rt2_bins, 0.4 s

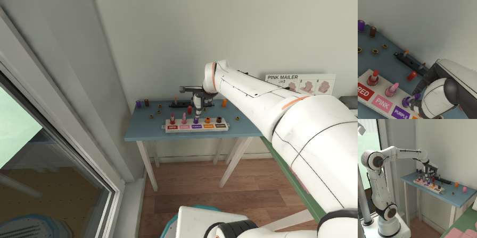R 550 142 86, -1 1 -100, 98 17 -1, 1, tips 22 49 176, 23 78 178, 10 64 89, -15 61 79, -31 60 72. Base. Camera 23 168 515, 73 10 -67, 13 -99 0

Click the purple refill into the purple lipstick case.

0 128 128 115 128 128 128 255 128 128 128 128 127 128 128 128 128 128 128 128 128 128 128 128 128 128
